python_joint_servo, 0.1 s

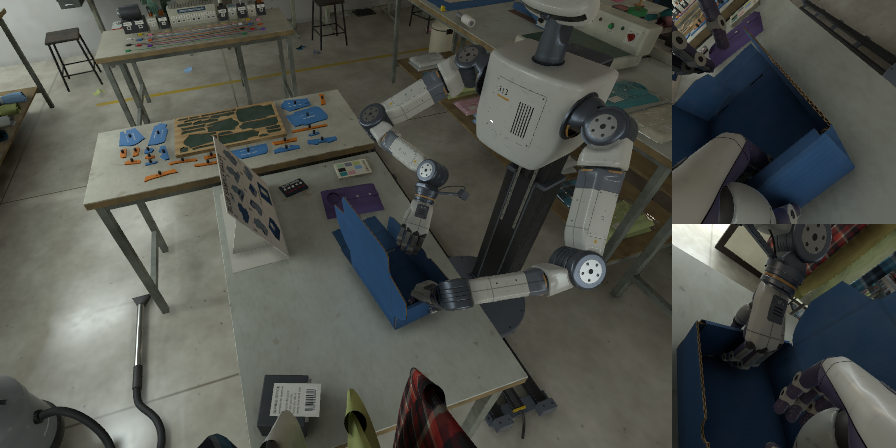R joints 57 26 -87 115 18 -68 50, 472 34 912, 22 -4 -98, 73 67 13, 28, tips 15 26 124, 21 68 126, 4 68 125, -13 68 121, -27 71 109. L joints 31 27 -33 76 70 -85 -78, 520 181 805, 1 7 -100, 14 99 7, 3, tips 16 -40 122, 19 -58 124, 5 -58 124, -12 -57 121, -26 -56 109. Torso joints 761. Base. Camera 1050 594 1799, -35 -61 -71, -85 52 -4
right.servo_j([0.994, 0.459, -1.515, 2.010, 0.322, -1.186, 0.866])
right.gripper.move(0.028)
right.move_thumb(0.015, 0.026, 0.124)
right.move_index(0.021, 0.068, 0.126)
right.move_middle(0.004, 0.068, 0.125)
right.move_ring(-0.013, 0.068, 0.121)
right.move_little(-0.027, 0.071, 0.109)
left.servo_j([0.548, 0.478, -0.569, 1.334, 1.222, -1.485, -1.361])
left.gripper.move(0.003)
left.move_thumb(0.016, -0.040, 0.122)
left.move_index(0.019, -0.058, 0.124)
left.move_middle(0.005, -0.058, 0.124)
left.move_ring(-0.012, -0.057, 0.121)
left.move_little(-0.026, -0.056, 0.109)
torso.move(0.761)
base.move(0.000, 0.000, 0.000)

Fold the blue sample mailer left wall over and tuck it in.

right.servo_j([1.056, 0.417, -1.598, 2.009, 0.298, -1.231, 1.031])
right.gripper.move(0.027)
right.move_thumb(0.015, 0.026, 0.125)
right.move_index(0.021, 0.067, 0.125)
left.servo_j([0.542, 0.477, -0.571, 1.325, 1.218, -1.478, -1.365])
left.gripper.move(0.000)
left.move_thumb(0.021, -0.075, 0.102)
left.move_index(0.020, -0.034, 0.113)
left.move_middle(0.005, -0.047, 0.119)
left.move_ring(-0.011, -0.054, 0.119)
left.move_little(-0.025, -0.055, 0.109)
